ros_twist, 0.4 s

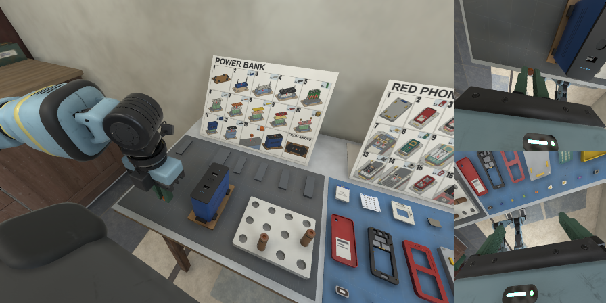R 371 -313 229, 0 0 -100, 0 -100 0, 110. L 354 288 91, 0 1 -100, 7 -100 -1, 12. Base. Head 28 43. Camera 203 39 466, 64 34 -68, 47 -88 0

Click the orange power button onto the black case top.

right_twist: {linear: {x: 0.000, y: 0.000, z: 0.000}, angular: {x: 0.00, y: 0.00, z: 0.00}}
right_gripper: {position: 0.110}
left_twist: {linear: {x: 0.127, y: -0.122, z: 0.087}, angular: {x: 0.00, y: 0.00, z: 0.00}}
left_gripper: {position: 0.007}
cmd_vel: {linear: {x: 0.000, y: 0.000}, angular: {z: 0.000}}
head: {pan: 0.00, tilt: 0.00}
